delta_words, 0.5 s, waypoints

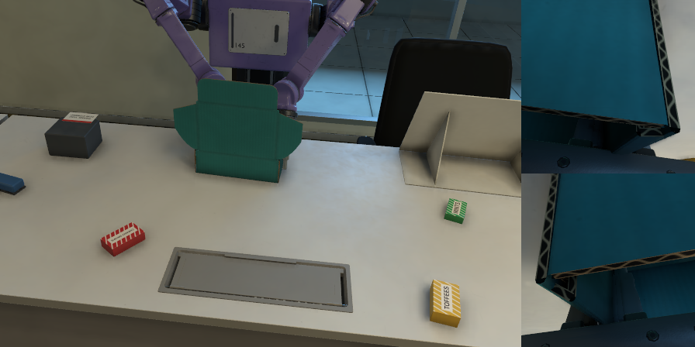R -143 712 1180, -10 83 -55, 98 0 -17, 15. L 85 718 1145, -6 84 -54, 99 -3 -15, 15. Base. Camera 1483, 2 55 84, 100 -4 0

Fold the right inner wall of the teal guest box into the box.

R left 2 down 20 near 3 tipaway 1 tipleft 2 close 2 L down 12 near 4 tipnear 1 close 3 B500500500
